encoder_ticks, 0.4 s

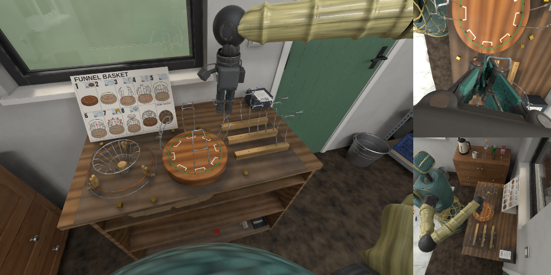R joints 132 45 64 119 -62 -82 -19, 602 -148 1121, 0 0 -100, 99 -11 0, 1. Torso joints 606. Base. Head -9 44. Camera 131 -14 1458, 71 -11 -70, -16 -99 0
3548,2562,2778,3399,1340,1114,1836,1,606,0,0,2048,1944,2553

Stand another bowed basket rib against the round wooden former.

3545,2562,2775,3402,1335,1119,1836,0,606,0,0,2048,1945,2553
